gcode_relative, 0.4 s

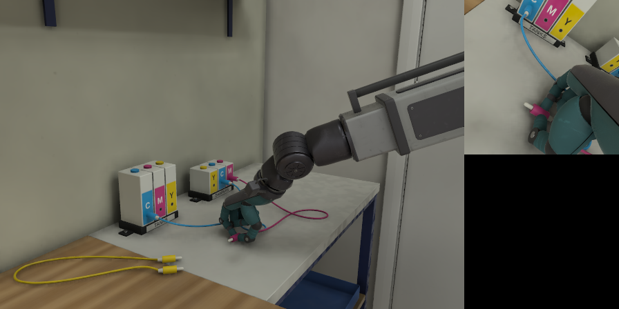R 510 383 -3, -1 7 -100, 99 11 -1, 0, tips 18 37 104, 19 57 103, 7 32 71, -8 29 65, -17 31 57. Base. Camera -106 859 378, 78 -58 -24, -60 -80 0

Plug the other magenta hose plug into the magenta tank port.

G91 G1 X9.6 Y11.1 Z51.9 A-0.1 B3.2 C-12.3 S0.1
M100 (thumb) 0.9 0.2 -1.1
M100 (ring) 0.0 -0.1 -0.9
